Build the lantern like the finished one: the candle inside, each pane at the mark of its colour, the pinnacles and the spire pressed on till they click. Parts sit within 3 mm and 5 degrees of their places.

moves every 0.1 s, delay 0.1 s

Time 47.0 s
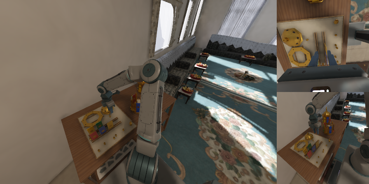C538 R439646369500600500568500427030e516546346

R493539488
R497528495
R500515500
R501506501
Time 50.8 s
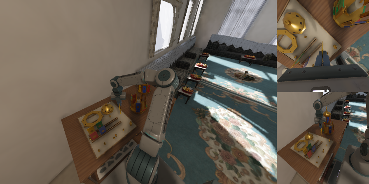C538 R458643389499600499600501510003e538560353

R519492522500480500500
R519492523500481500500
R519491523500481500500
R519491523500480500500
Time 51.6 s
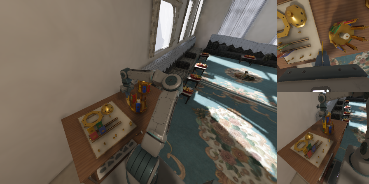C538 R474635408499600499579502562003e546569355

R525494530500493499500
R517502521
R508506511
R504504505
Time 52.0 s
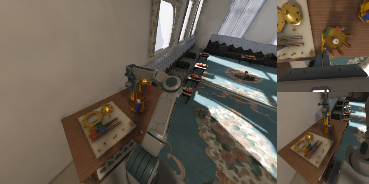C538 R482633417500600499573501568003e546572357

hold
hold
hold
R500508501e498497499
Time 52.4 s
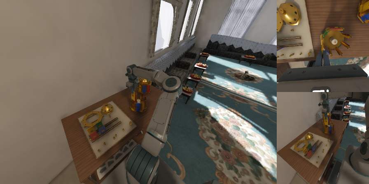C538 R483634418500600499573501568003e546573357

R499514502
R499516502
R500512502
R501510501
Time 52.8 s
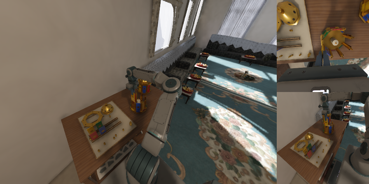C538 R482639418500600499573501568003e547575358

R501509501
hold
R500503501
hold
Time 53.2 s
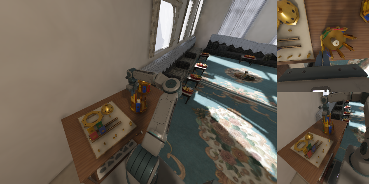C538 R483641418500600499573501568003e547576358

hold
hold
R501512502
R501525502
R500537502
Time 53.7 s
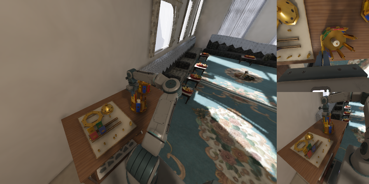C538 R483646418500600499573501568003e548578359

R500541501
R500543500
R501540501
R501531502
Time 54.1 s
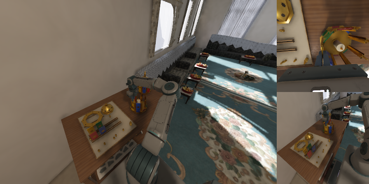C538 R483662418500600499573501568003e548585362

R500520501
R500510501
hold
hold
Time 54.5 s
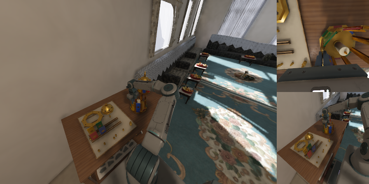C538 R482667418500600499573500568003e548588363

R501503502500500501527
hold
hold
hold
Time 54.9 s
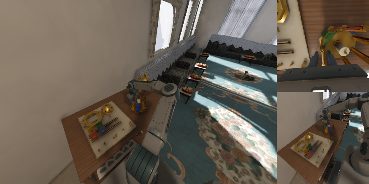C538 R483667418499600500573501568030e549588363

R500500501
hold
R500498501
R500488502
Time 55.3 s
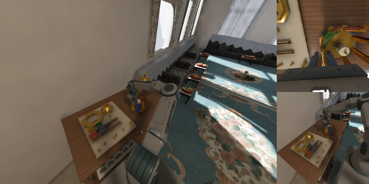C538 R483667418499600499573501568030e549588363

R500474502
R500458500500503500500e494471491
R498449498500507499500e491466489
R493448495500513499500
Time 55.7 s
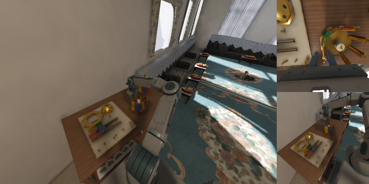C538 R482651417499600500576501565030e548580360

R488454492499518500500
R481463487499520501500
R475472482500520500500
R469483476500520500500
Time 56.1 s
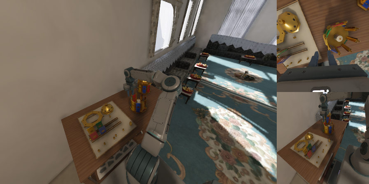C538 R475635412499600500591501542030e543569356

R466492474500520500500
R465500473500521500500
R464502473500521500500
R464503473500521501500
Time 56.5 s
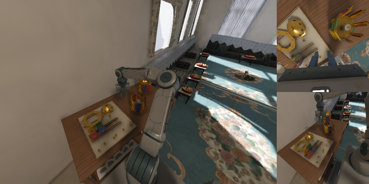C538 R462633401500600500598500518030e538562354

R465503473500520501500e469481496
R465503473499520501500
R464503472499520500500
R464504473500521500500
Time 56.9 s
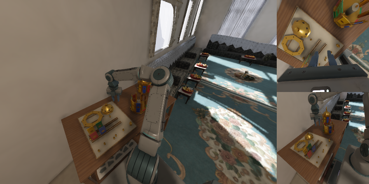C538 R445634388500600500599500485030e526555353

R465506472500521500500
R465508473500520501500
R465510474500520501500
R466514474500520500500
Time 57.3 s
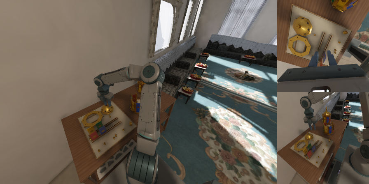C538 R433636378500600500592500461030e517551351

R467518475500521500500
R470524476500521501500
R472530478500519501500
R477539482500515500500
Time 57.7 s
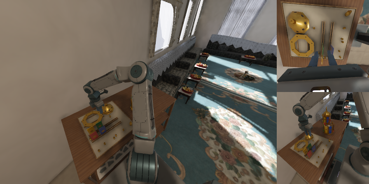C538 R418646366500600500575500433030e500550351

R482546486500510500500
R490541492500505500500
R496529497
R500515500500500501500
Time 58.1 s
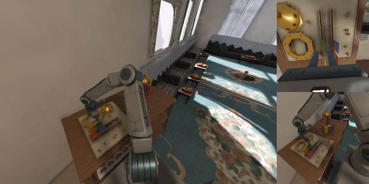C538 R413661362500600500568500427030e491556355

hold
hold
hold
R501509501
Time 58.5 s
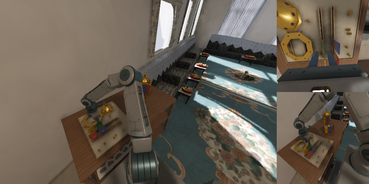C538 R413663362500600500568501427030e490557356

R501517501e485513507
R501524501e486520512
R501525501e484519510
R501521501
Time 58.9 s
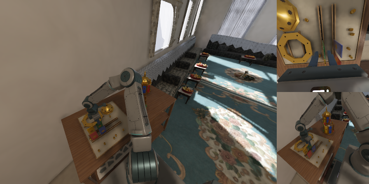C538 R413671362500600500568500427030e490563360

R500514501
R501508501
hold
hold
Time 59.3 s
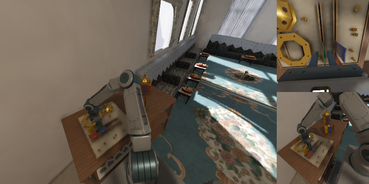C538 R413675362500600500568500427030e489565362

hold
R500500501500500500470
hold
hold
R501501501
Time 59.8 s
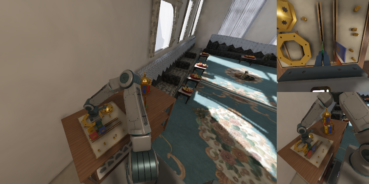C538 R412674362500600500568501427003e489565362

R501495501
R502483501
R505469504500499500500
R512458508500498500500
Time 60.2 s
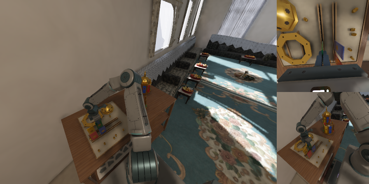C538 R413668362500600501568501427003e491562360

R521456514499495500500
R531460520499492500500
R537467525499491500500
R541473527500490499500
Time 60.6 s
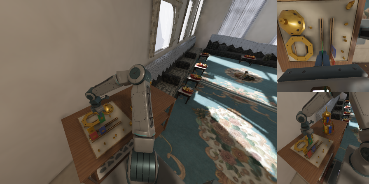C538 R424651369499600500575501434003e506554355

R543477528500489499500
R544481529500489500500
R545483530500489500500
R546486531500489500500e525499494
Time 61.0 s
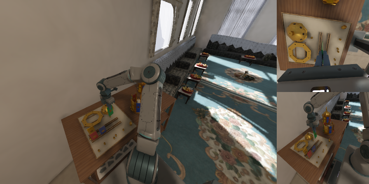C538 R442642381499600500584501446003e522553351

R545487531500489499500e524501494
R546489531499489499500
R546490531500489500500
R546490531500489500500
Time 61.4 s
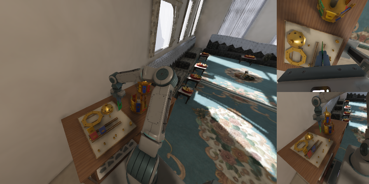C538 R460636393499600500592501461003e536556350

R547491531500490500500
R546491531500490499500
R546491531500489499500
R546491531500489500500
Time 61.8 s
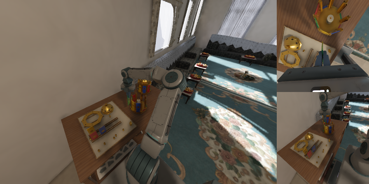C538 R479632406500600500597500475003e545560348

R546491532500489500500e513505497
R547491532500489500500
R546492532500490500500
R547494532500491499500
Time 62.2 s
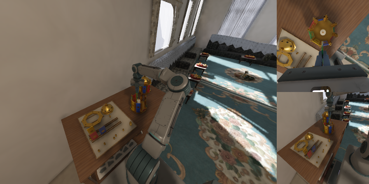C538 R498629418499600500599501490003e552566349

R544499530500493499500
R540506528
R530513522
R517516513
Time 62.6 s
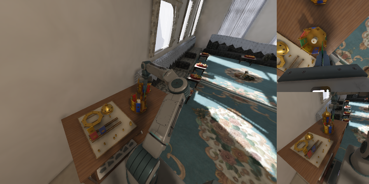C538 R514630429500600499600500496003e553573352

R506513506
R502507502
hold
hold
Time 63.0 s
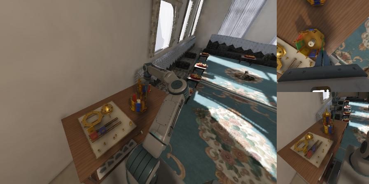C538 R515633430500600500600500496003e554574353

hold
hold
R500501502
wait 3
R500507503
R500514503
R500516503500499500500
